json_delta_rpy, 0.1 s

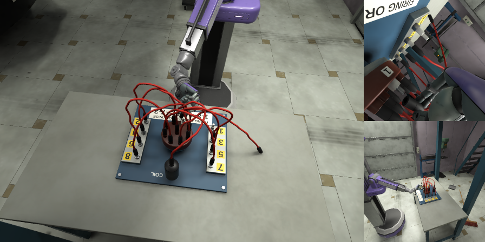R 760 -104 144, 96 -28 8, 28 96 0, 8, tips 15 31 124, 25 54 121, 9 54 124, -8 29 64, -17 31 56. Base. Camera 1277 -67 823, -57 -5 -82, -12 99 2

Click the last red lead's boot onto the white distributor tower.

{"arm": {"position": {"x": 0.2, "y": 0.2, "z": 1.2}, "grip": 0.00}}
